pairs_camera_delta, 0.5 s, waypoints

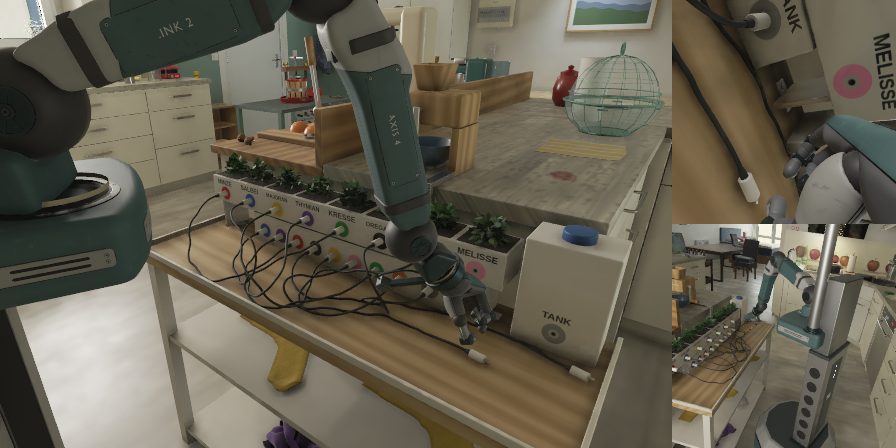R 241 193 725, 33 94 -1, 65 -22 72, 12, tips 17 28 106, 17 66 108, 6 43 74. Base. Camera 504, -1 -92 -39

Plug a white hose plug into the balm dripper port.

position x=+0 y=+39 z=+17 rotation rx=+0.2 ry=+0.5 rz=-3.8 grip=+1 thumb thumb_x=+1 thumb_y=+0 thumb_z=+0 index index_x=+0 index_y=+0 index_z=+0 middle middle_x=+0 middle_y=+0 middle_z=+0
